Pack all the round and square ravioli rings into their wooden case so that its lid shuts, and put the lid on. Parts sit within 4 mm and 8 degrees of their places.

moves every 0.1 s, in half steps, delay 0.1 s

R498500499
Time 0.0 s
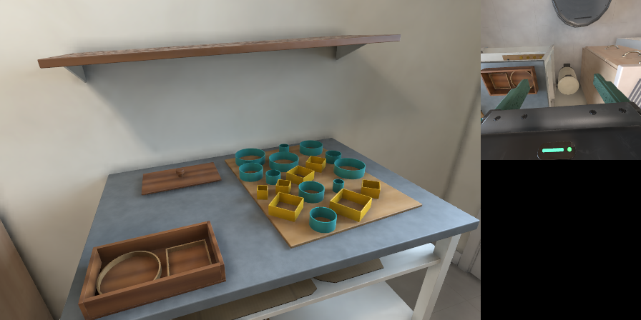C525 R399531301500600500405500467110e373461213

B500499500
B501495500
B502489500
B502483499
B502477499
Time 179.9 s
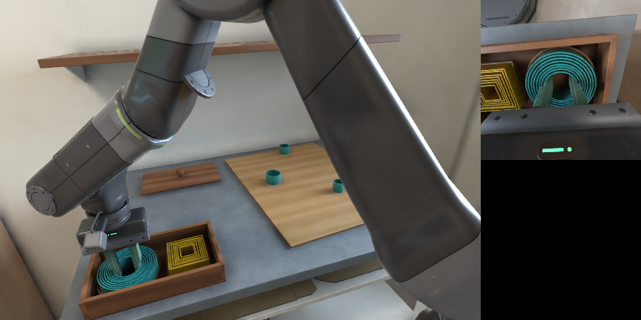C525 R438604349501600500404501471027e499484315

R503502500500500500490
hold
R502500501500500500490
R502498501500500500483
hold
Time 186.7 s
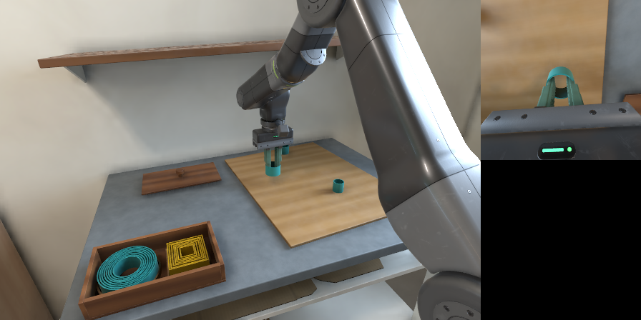C525 R519593436500600501404500471019e536484358

R445494437
R433498426
R429498421
R430498419
R429498421
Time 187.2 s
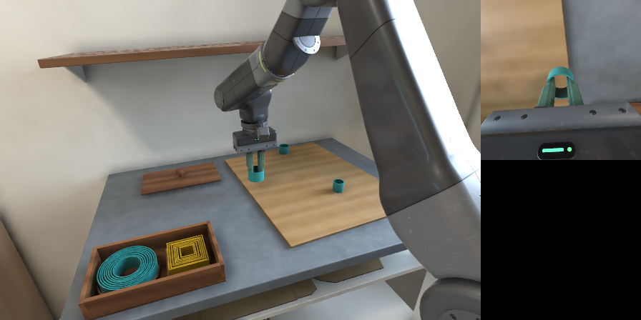C525 R502592417500600500404500471019e529479345

R429500421
R429500421
R431498422
R432498420
R432498420
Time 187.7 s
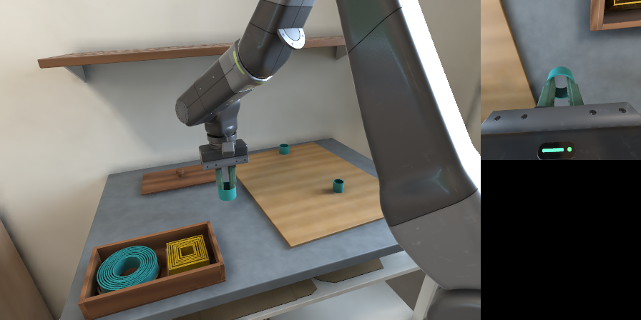C525 R482592396500600501404501471019e522476334

R429498421
R429498421
R432498420
R432498420
R431500422
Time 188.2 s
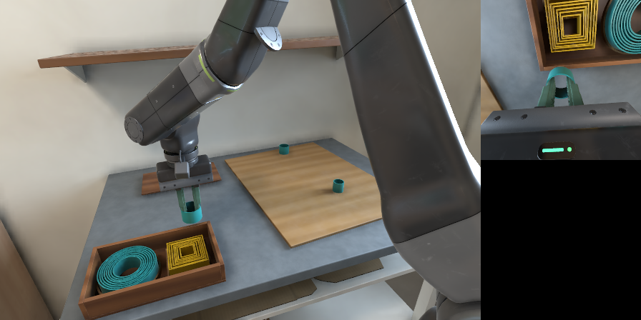C525 R462592375500600501404501472019e515476324

R431500422
R431498422
R434498424
R443498436
R458500452
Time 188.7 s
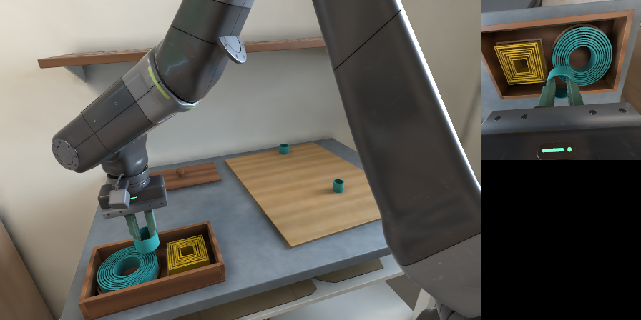C525 R443592354500600501404501471019e507479315

R476506472
R492508487
R500504497
hold
hold
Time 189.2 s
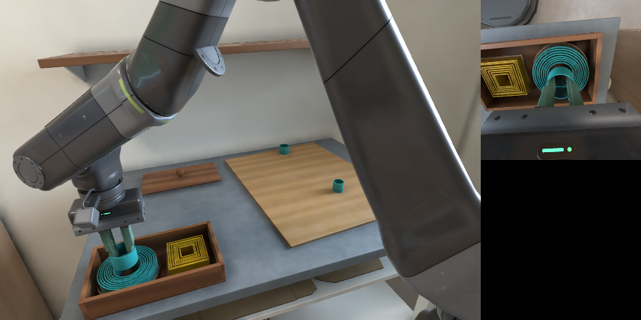C525 R438593349500600500404500471019e505480313

hold
hold
hold
R504498501
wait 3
R501504498
R501508498
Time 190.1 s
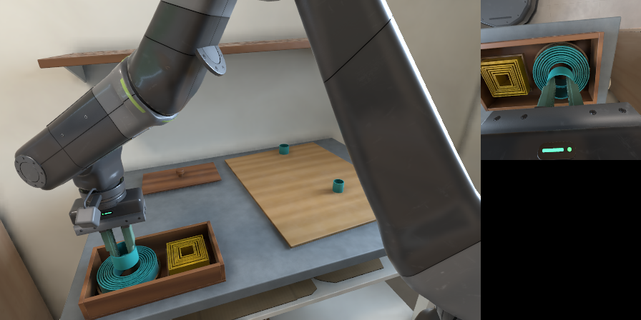C525 R438594349500600500404500471018e505480313

R501510498
R503512500
R503512500
R502510501
R502512501
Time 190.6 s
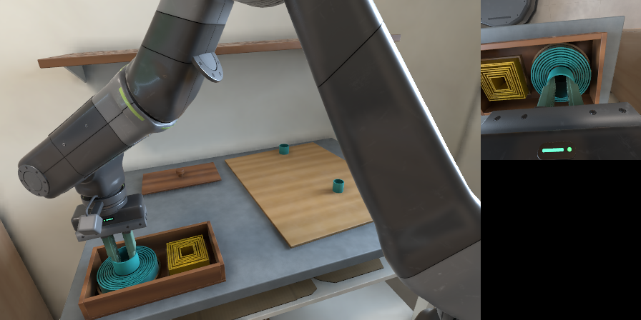C525 R438597349500600500404500471018e503481314

R503516500
R501522498
R501524498
R503522500
R503516500
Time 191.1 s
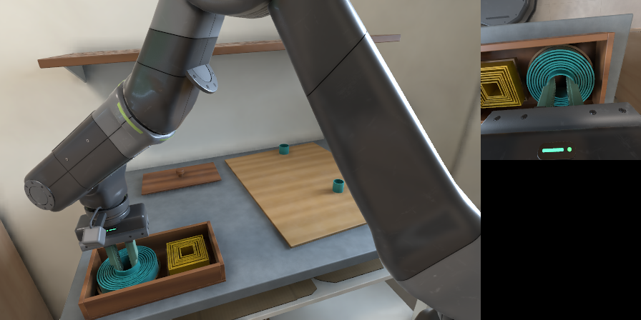C525 R438603349500600500404500471018e500484315

R502508501
hold
hold
R501500498500500500491
R501500498500500500491
R503500500500500500491
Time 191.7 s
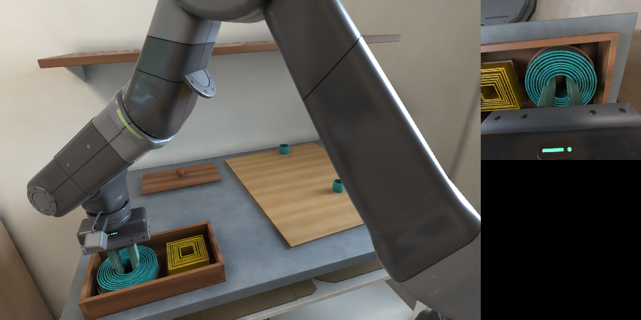C525 R438604349500600500404500471012e499484315

R503500500500500500494
R502498501500500500491
hold
hold
hold
R501490498
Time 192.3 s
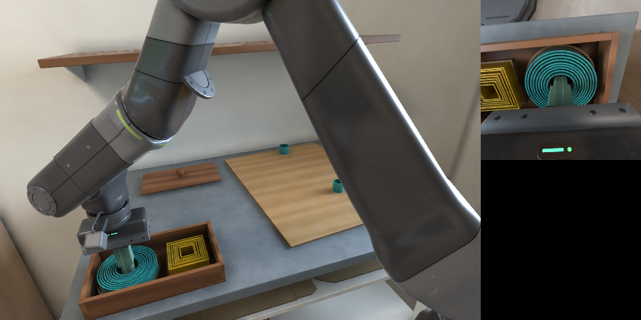C525 R438604349501600500404501471000e499484315

R501476498
R503462502
R510450510
R523456527
R538476550
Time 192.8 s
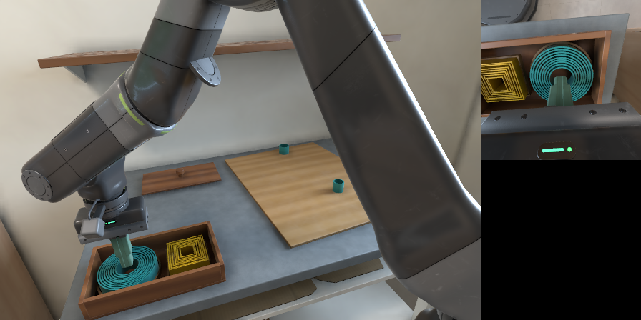C525 R439595351500600500404500471000e505480315

R549494571502500501500
R558498583
R562498588
R564498589503500500500
R564498589
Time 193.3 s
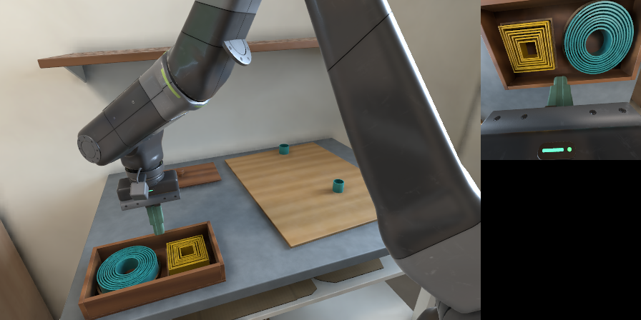C525 R454594372500600501404500472000e511479325

R562498588503500500500
R562500588
R564500589504500501500
R564498589
R564496589
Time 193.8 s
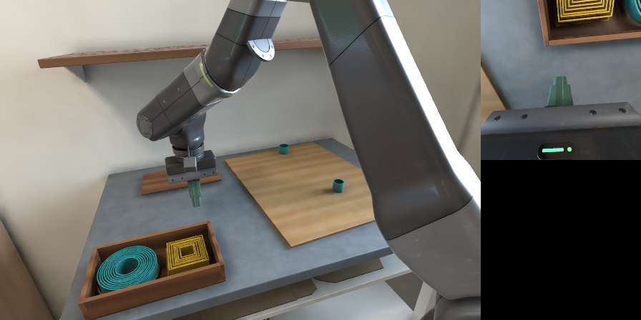C525 R471594396499600503404500471000e517480337

R562498588
R564498589503500500500
R564498589504500501500
R562498588
R562498588
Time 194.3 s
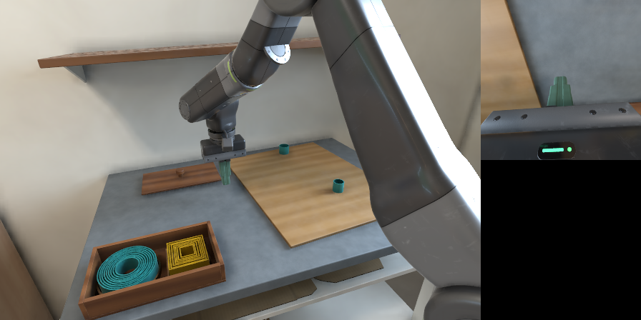C525 R488594421499600505404500471000e523484350

R564498589503500500500
R564498589504500501500
R562498588
R562498588
R562500588503500500500
